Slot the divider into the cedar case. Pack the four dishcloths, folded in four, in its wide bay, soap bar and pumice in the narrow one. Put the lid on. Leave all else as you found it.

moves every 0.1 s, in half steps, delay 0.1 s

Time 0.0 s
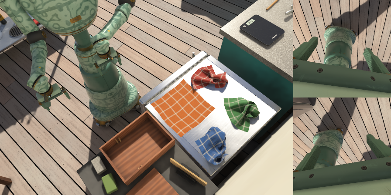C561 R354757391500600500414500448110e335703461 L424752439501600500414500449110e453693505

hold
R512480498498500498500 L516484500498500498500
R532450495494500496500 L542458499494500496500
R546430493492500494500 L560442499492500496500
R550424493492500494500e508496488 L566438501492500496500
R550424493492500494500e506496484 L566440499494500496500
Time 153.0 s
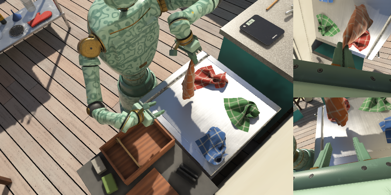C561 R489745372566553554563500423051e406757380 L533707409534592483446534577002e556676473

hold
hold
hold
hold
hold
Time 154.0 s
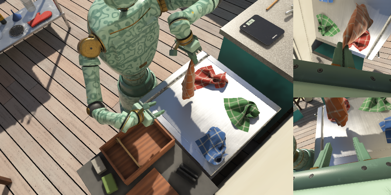C561 R489745372566553554563500423051e406757380 L533707409534592483446534577002e556676473

hold
hold
hold
hold
hold
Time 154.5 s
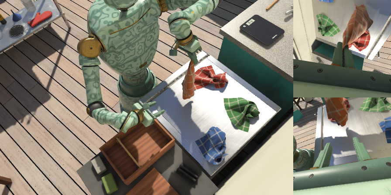C561 R489745372566553554563500423051e406757380 L533707409534592483446534577002e556676473

hold
hold
hold
hold
hold
L500498496500510500500e502500502
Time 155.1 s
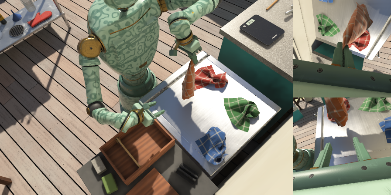C561 R489745372566553554563500423051e406757380 L533707409534592483446534577002e556676473

L502498494500522500500e506504504
L502498492500526500500
L502500492500528500500
L502498492500528500500
L502498492498526500500
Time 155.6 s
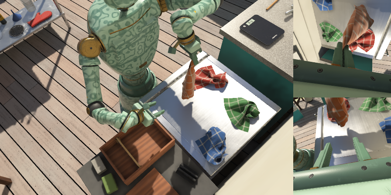C561 R489745372566553554563500423051e406757380 L534707406530593477462533586002e557678474

L502498494498526500500
L502498494500528500500
L502498492500528500500
L502498492500526500500
L502498492500526500500
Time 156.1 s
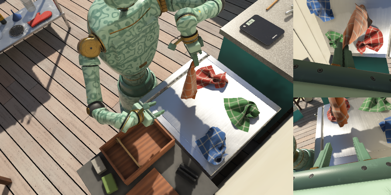C561 R489745372566553554563500423051e406757380 L534707404524593471483534593002e560685473

L500498494500526500500
L500498494500528498500
L502498492498528498500
L500498492498526500500
L500498494500526500500
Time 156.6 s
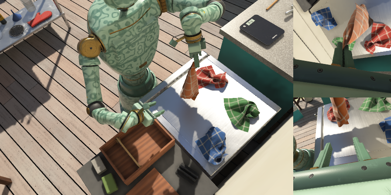C561 R489745372566553554563500423051e406757380 L535707402516592465509534594002e561692472

L500498494500526500500e502514498
L502500494500528500500
L502498494500528500500
L502498494500526500500
L500498494500526500500
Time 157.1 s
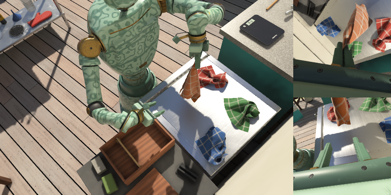C561 R489745372566553554563500423051e406757380 L535706400506593463532533589002e562697471

L500498494500526500500
L500498494500528500500
L500498494500528500500e500504500
L500498496500526500500
L502498496498524500500
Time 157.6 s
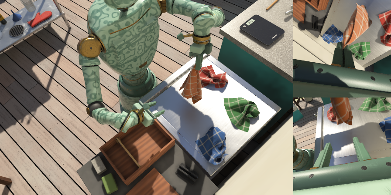C561 R489745372566553554563500423051e406757380 L536706398497593463553533578002e561700470

L500498498498516500500
hold
hold
hold
hold
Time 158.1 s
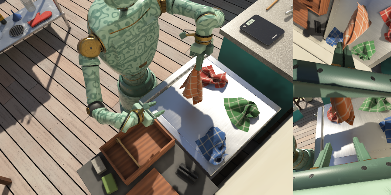C561 R489745372566553554563500423051e406757380 L536706398493592463560534573002e561701469

hold
L502500500
hold
L500498502
hold
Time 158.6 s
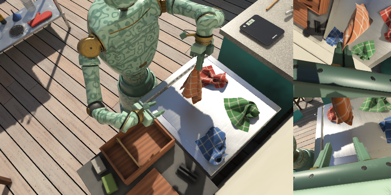C561 R489745372566553554563500423051e406757380 L536706397493592463560534573002e561701469

hold
hold
hold
hold
hold
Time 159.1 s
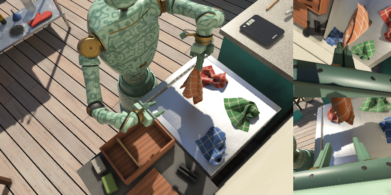C561 R489745372566553554563500423051e406757380 L536706398494592463560534573002e561701469

hold
hold
hold
hold
hold
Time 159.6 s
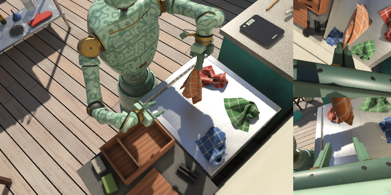C561 R489745372566553554563500423051e406757380 L536706398494592463560534573002e561701469

hold
hold
hold
hold
R514502522500506498495e512520516
R529508541502510498491e521534530
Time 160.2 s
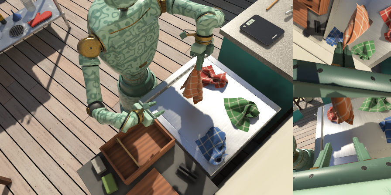C561 R489745372566553554563500423051e406757380 L536706398493592463560534573002e561701469

R535510549502512498500e523538534
R535508547502512498486
R535510547502510496500
R535510547502510496496
R535510549502510498500e525530542
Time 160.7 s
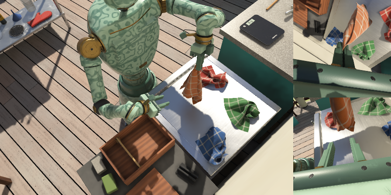C561 R498747384572551548555500417037e412766388 L536706398494593463560534573002e561701469

R535508549502512498496e527530543
R535510549500512496500e527528543
R535510547500510496495e525526546
R535508547502510498500e527524547
R531508545502510498500
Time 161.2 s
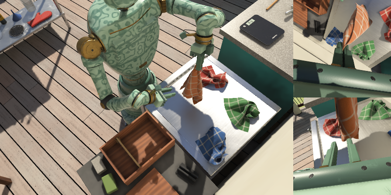C561 R508750397578548540546499411024e419773400 L536706398494593463560534573002e561701469

R519506530
hold
R500500500
hold
hold
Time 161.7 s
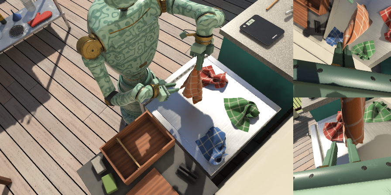C561 R512752403580547537542500409024e422776406 L536706398493592463560534573002e561701469

R512508506500502500500
R522514510
R522514510500500500500
R516510510
R514508508
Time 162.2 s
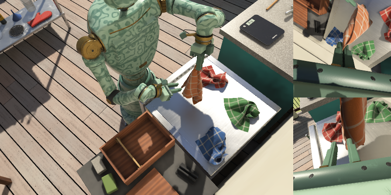C561 R515754404580547537542500409024e424777409 L536706398494592463560534573002e561701469

R514506508
R514506508
R512506508
R506504504e510504512
Re506502508
